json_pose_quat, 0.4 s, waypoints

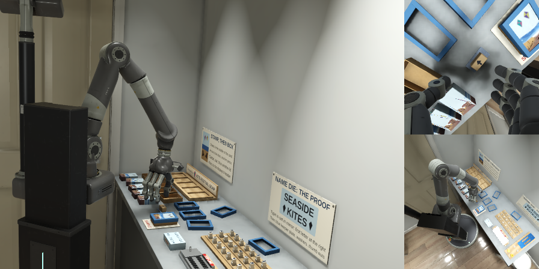R 322 -219 68, -10 2 -100, -98 18 10, 87, tips 0 -55 176, 30 55 178, 0 55 178, -30 55 178. Base. Camera -1189 -888 658, 94 30 -18, 32 -94 7
{"arm": {"position": [0.322, -0.219, 0.068], "rotation": [0.032, 0.638, -0.768, -0.038], "gripper": 0.087, "thumb": [0.000, -0.055, 0.176], "index": [0.030, 0.055, 0.178], "middle": [0.000, 0.055, 0.178], "ring": [-0.030, 0.055, 0.178]}, "base": [0.000, 0.000, 0.000]}

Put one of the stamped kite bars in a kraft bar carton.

{"arm": {"position": [0.343, -0.190, 0.073], "rotation": [0.034, 0.817, -0.575, -0.024], "gripper": 0.098, "thumb": [0.000, -0.062, 0.176], "index": [0.030, 0.059, 0.178], "middle": [0.000, 0.060, 0.178], "ring": [-0.030, 0.060, 0.178]}}
